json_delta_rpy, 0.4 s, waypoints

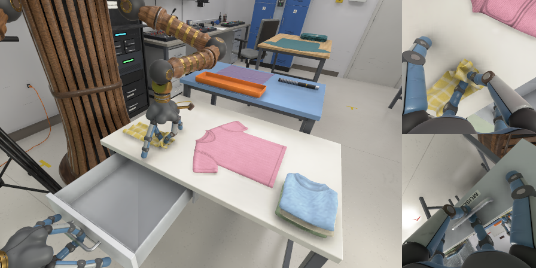R 748 -262 625, -27 73 -63, -22 59 78, 0, tips 0 -8 178, 115 0 177, -2 5 175, -116 0 177. L 572 123 719, 0 0 -100, 93 38 0, 0, tips 0 7 178, 116 0 177, 0 -12 178, -121 0 176. Base. Camera 1191 -205 1231, -63 53 -57, 61 79 6

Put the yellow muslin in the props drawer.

{"right": {"position": {"x": 0.2, "y": -0.3, "z": 0.3}, "rotation": {"roll": -0.1, "pitch": 0.0, "yaw": 0.0}, "thumb": {"thumb_x": 0.0, "thumb_y": 23.1, "thumb_z": -16.7}, "index": {"index_x": 0.4, "index_y": 0.0, "index_z": -0.7}, "middle": {"middle_x": 1.6, "middle_y": -29.4, "middle_z": -23.4}, "ring": {"ring_x": 0.4, "ring_y": 0.0, "ring_z": 0.2}}, "left": {"position": {"x": -1.7, "y": -0.5, "z": 9.1}, "rotation": {"roll": 0.0, "pitch": 0.1, "yaw": 0.0}, "thumb": {"thumb_x": 0.0, "thumb_y": -24.2, "thumb_z": -17.7}, "index": {"index_x": 0.3, "index_y": 0.0, "index_z": -0.4}, "middle": {"middle_x": 1.0, "middle_y": 36.7, "middle_z": -27.6}, "ring": {"ring_x": 0.2, "ring_y": 0.0, "ring_z": 0.1}}, "base": {"forward": 0.2, "left": 0.0, "turn_left": 0.0}}
